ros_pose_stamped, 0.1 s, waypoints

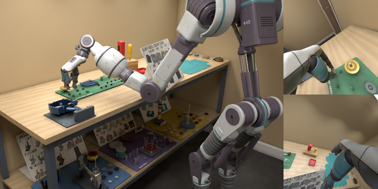R 597 68 567, 0 0 -100, 100 0 0, 119, tips 21 -14 152, 30 130 154, 6 130 155. L 499 718 74, 0 0 -100, 41 -91 0, 7, tips 21 -39 154, 24 -76 156, 9 -55 79. Base. Camera -923 989 584, 83 -42 -37, -44 -90 3
right_pose: {position: {x: 0.5973, y: 0.0676, z: 0.5666}, orientation: {x: 0.708, y: 0.707, z: 0.001, w: 0.000}}
right_gripper: {position: 0.1190}
right_thumb: {thumb_x: 0.0213, thumb_y: -0.0136, thumb_z: 0.1519}
right_index: {index_x: 0.0299, index_y: 0.1296, index_z: 0.1536}
right_middle: {middle_x: 0.0058, middle_y: 0.1303, middle_z: 0.1545}
left_pose: {position: {x: 0.4994, y: 0.7183, z: 0.0738}, orientation: {x: -0.978, y: -0.211, z: 0.002, w: 0.001}}
left_gripper: {position: 0.0067}
left_thumb: {thumb_x: 0.0212, thumb_y: -0.0387, thumb_z: 0.1535}
left_index: {index_x: 0.0241, index_y: -0.0762, index_z: 0.1556}
left_middle: {middle_x: 0.0088, middle_y: -0.0554, middle_z: 0.0786}
base: {forward: 0.0000, left: 0.0000, turn_left: 0.000}

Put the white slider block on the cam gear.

right_pose: {position: {x: 0.5972, y: 0.0676, z: 0.5667}, orientation: {x: 0.707, y: 0.707, z: 0.000, w: 0.000}}
right_thumb: {thumb_x: 0.0212, thumb_y: -0.0135, thumb_z: 0.1519}
left_pose: {position: {x: 0.4963, y: 0.7204, z: 0.0838}, orientation: {x: -0.998, y: -0.065, z: 0.003, w: 0.002}}
left_gripper: {position: 0.0000}
left_thumb: {thumb_x: 0.0221, thumb_y: -0.0494, thumb_z: 0.1508}
left_index: {index_x: 0.0256, index_y: -0.0652, index_z: 0.1526}
left_middle: {middle_x: 0.0088, middle_y: -0.0554, middle_z: 0.0785}
base: {forward: -0.0004, left: 0.0003, turn_left: 0.001}
